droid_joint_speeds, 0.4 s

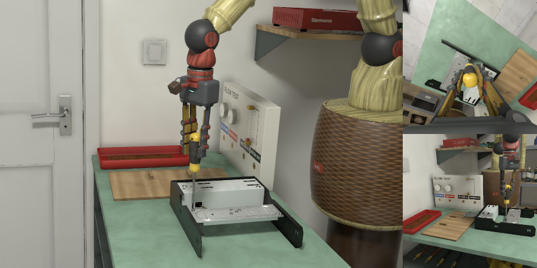R joints -15 26 31 77 -3 47 166, 645 160 233, -1 -4 -100, 52 -85 3, 31. Torso joints 411. Camera 976 1344 620, -27 -92 -27, -96 26 5

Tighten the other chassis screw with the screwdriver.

[-0.01, -0.05, 0.01, 0.07, -0.02, -0.12, -2.09, 0.84, 0.000]
